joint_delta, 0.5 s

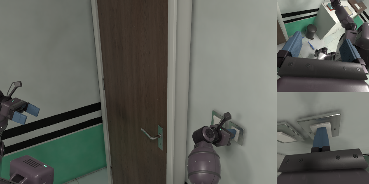R joints 70 71 -19 80 -158 68 49, 815 -566 1250, 79 -54 -29, -56 -83 -1, 0. L joints 78 56 17 123 -61 87 26, 435 192 1387, 13 -93 -35, -95 -22 23, 94. Torso joints 177. Camera -433 -720 2084, 80 38 -46, 42 -91 -3

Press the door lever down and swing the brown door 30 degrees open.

R412562548706473586589540 L499500500499500500499500
